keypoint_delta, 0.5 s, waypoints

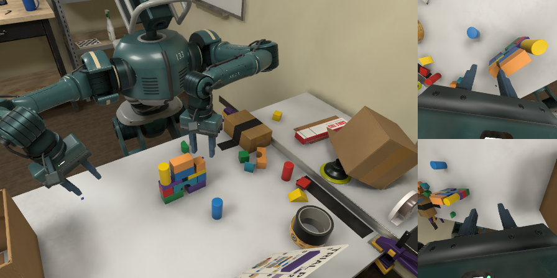R -295 508 466, 25 95 21, -71 32 -63, 46. L -17 553 633, 5 100 -8, -92 7 39, 46. Base. Camera 744, 0 63 78, 100 0 0

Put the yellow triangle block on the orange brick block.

R500500500 L612502489521500448523497545 B500500500
